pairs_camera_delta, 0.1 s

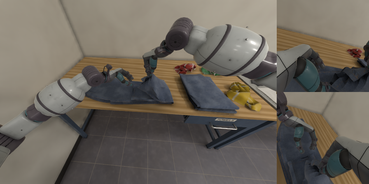R 67 -115 558, 0 70 71, -58 -58 58, 0, tips 19 52 153, 26 64 154, 3 61 155. L -54 -76 647, 76 44 48, 5 70 -71, 45, tips 22 -25 153, 29 -90 154, 6 -91 154. Base. Head 5 45. Camera 1325, 0 -71 -71

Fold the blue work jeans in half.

R: position x=+0 y=+0 z=+0 thumb thumb_x=+6 thumb_y=+30 thumb_z=-13 index index_x=+3 index_y=-19 index_z=-9 middle middle_x=+3 middle_y=-11 middle_z=-6 | L: position x=+3 y=+1 z=+1 grip=+1 thumb thumb_x=+0 thumb_y=+1 thumb_z=+0
